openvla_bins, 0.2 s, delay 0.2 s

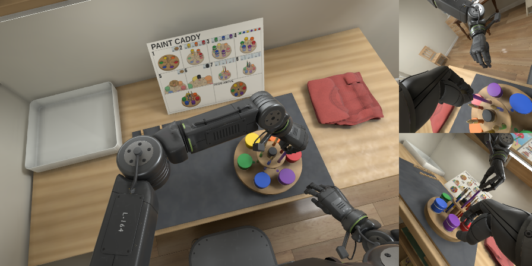R 340 191 724, -14 4 99, -52 -85 -4, 20, tips 13 23 104, 20 56 105, 5 55 105, -8 34 56, -18 33 50. L 255 47 688, 9 37 93, -95 -24 19, 0, tips 13 -32 105, 20 -41 105, 5 -45 105, -9 -35 50, -18 -34 45. Base. Camera 894, -9 -39 -91

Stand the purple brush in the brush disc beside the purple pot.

128 128 128 128 128 128 63 128 128 128 128 128 128 128 128 128 128 128 128 128 128 128 129 134 140 128 128 128 0 128 128 128 128 128 128 128 128 128 128 128 128 128 128 128 128 128 128
